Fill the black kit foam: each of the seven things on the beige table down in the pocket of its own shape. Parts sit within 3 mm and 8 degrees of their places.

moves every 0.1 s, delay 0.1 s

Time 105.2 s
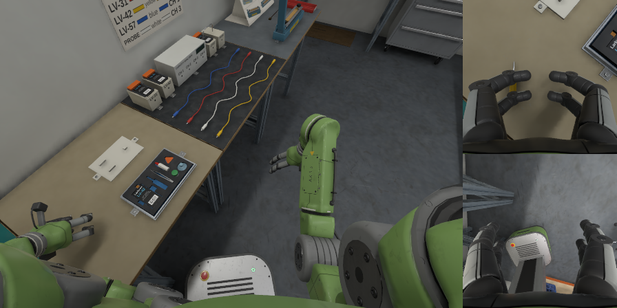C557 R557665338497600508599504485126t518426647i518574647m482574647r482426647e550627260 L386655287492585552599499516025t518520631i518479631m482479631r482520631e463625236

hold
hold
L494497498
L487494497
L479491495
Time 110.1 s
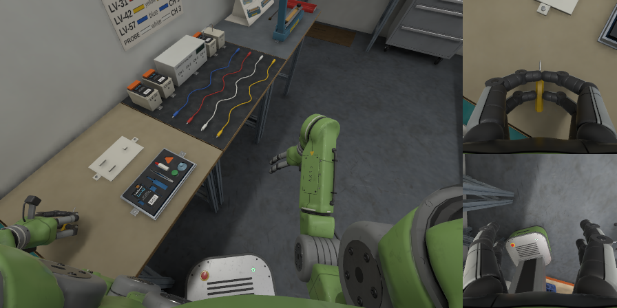C557 R557665338497600508599504485126t518426647i518574647m482574647r482426647e550627260 L377654291495587549599512489000t518508630i518496631m482488631r482512631e450625240

L516496517494534515500
L515497515494535514500
L514498513493535514500i500503498
L513499512494535514500t500499499
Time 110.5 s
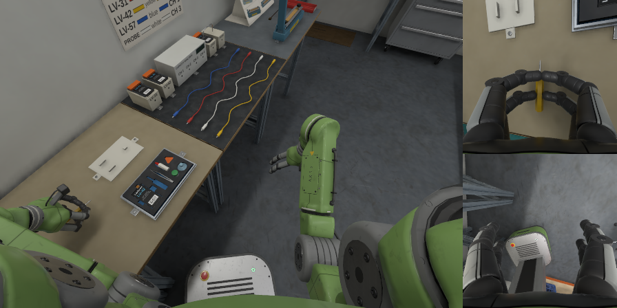C557 R557665338497600508599504485126t518426647i518574647m482574647r482426647e550627260 L384653298498591541577528442000t518508631i518496631m482488631r482512631e449626240

L513499511494535514500
L513499510494535514500
L512499509494535514500
L511500508494535513500
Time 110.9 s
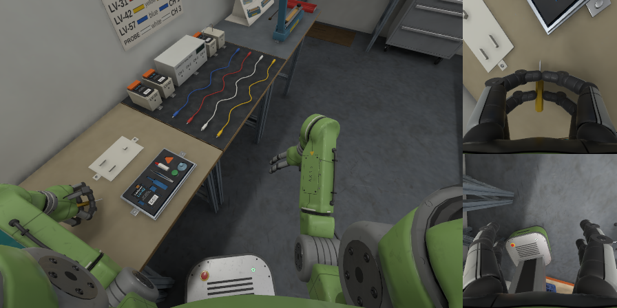C557 R557665338497600508599504485126t518426647i518574647m482574647r482426647e550627260 L389653303498594533532533411000t518509630i518496631m482488631r482512631e447627242

L510500507493535513500
L510499506493535513500
L510500506493535513500
L510499505493535512500
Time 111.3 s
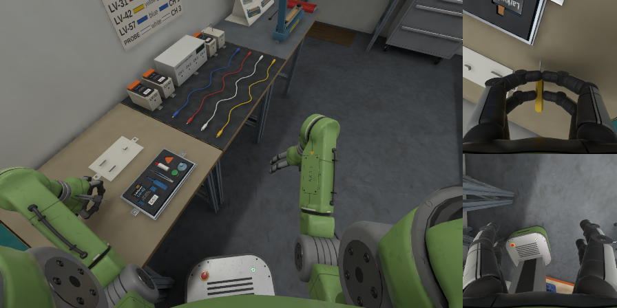C557 R557665338497600508599504485126t518426647i518574647m482574647r482426647e550627260 L394653306494596526478524406000t518509630i518496631m482488631r482512631e447629243

L510500505493536512500e501500500
L509499505493536512500t500499499e502498499
L509499504492535512500e502497499
L509498504491535511500e502499500
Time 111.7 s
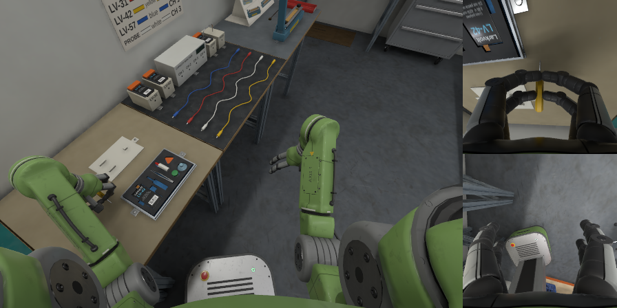C557 R557666338497600508599504485126t518426647i518574647m482574647r482426647e550627260 L397653309488597520430507428000t518509630i518496631m482488631r482512631e447630243

L509498504491536511500i500502498e501499500
L509499504491535511500e502500499
L509498504491535511500e502500498
L510498504491535511500e502500498
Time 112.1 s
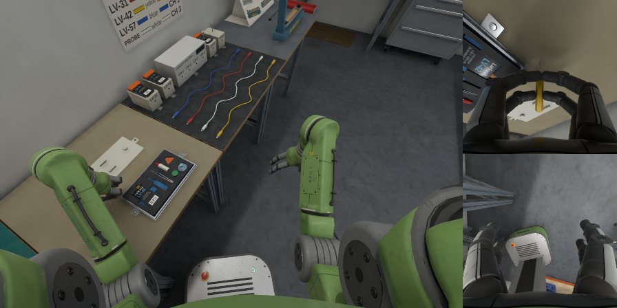C557 R557666338497600508599504485126t518426647i518574647m482574647r482426647e550627260 L400653310482597516407489466000t518509630i518496630m482488631r482512631e448630243

L511497504490536510500
L511498505489536510500
L512497505489535510500e502502500
L513497505489535510500e502502498
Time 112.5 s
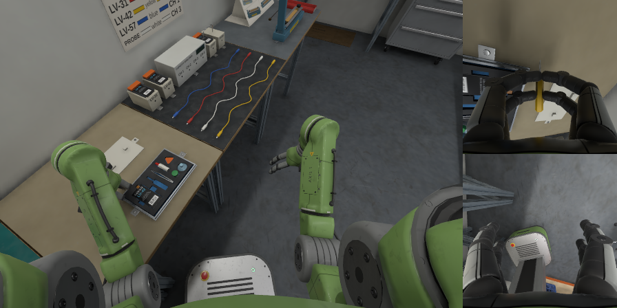C557 R557666338497600508599504485126t518426647i518574647m482574647r482426647e550627260 L405652313474596513408471525000t518509630i518496630m482488631r482512631e449630244

L514497505489535510500
L516498505489535510500
L517497506489535510500e502503498
L518498506488535510500e502501496
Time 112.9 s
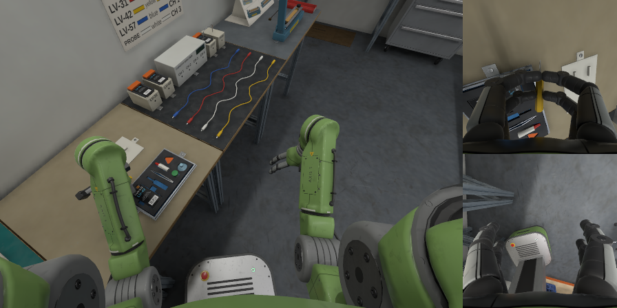C557 R557666338497600508599504485126t518426647i518574647m482574647r482426647e550627260 L410651315467593512432467566000t518509630i518496630m482488631r482512631e449632243

L520499506488535511500e502503497
L521500506488535511500
L523500507488535511500
L525500507488534510500
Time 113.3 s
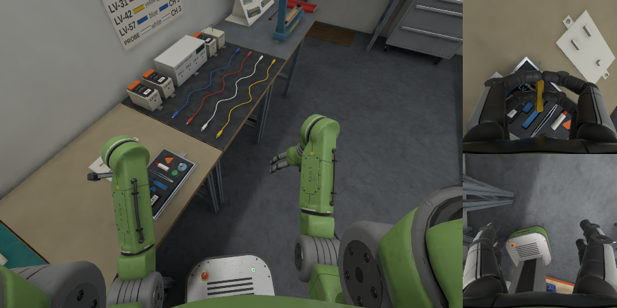C557 R557665338497600508599504485126t518426647i518574647m482574647r482426647e550627260 L419650318458589516486476596000t518509630i518496630m482488631r482512631e450633242

L526501506489532510500
L525502506490529509500
L522504506493523507500
L519506506495517505500
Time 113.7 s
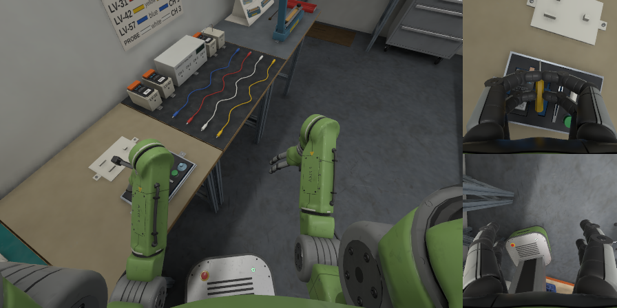C557 R557665338497600508599504485126t518426647i518574647m482574647r482426647e550627260 L428651321454586521528492596000t518509630i518496630m482488631r482512631e451635241

L514507505497510502500
L507508503499505500500
L502507500
L500504499
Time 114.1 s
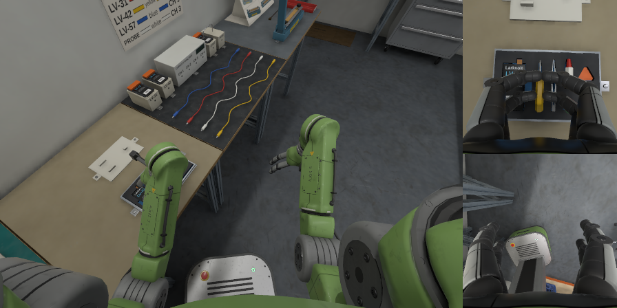C557 R557665338497600508599504485126t518426647i518574647m482574647r482426647e550627260 L435654324454585525549500587000t518509630i518496630m482488631r482512631e451637241

L500502499
hold
hold
hold
L500502499501500501500
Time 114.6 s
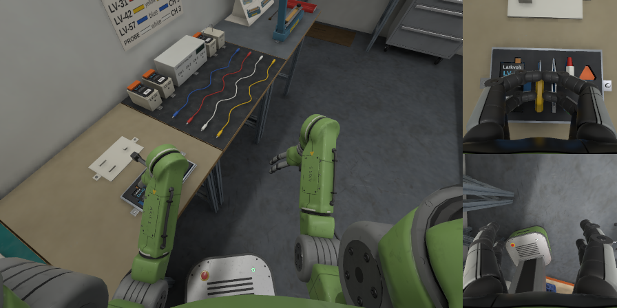C557 R557665338497600508599504485126t518426647i518574647m482574647r482426647e550627260 L435655324454585526549500587000t518509630i518496630m482488631r482512631e451637241

L500505499
L500505499501499501500
L500504499i500503499
L500503499
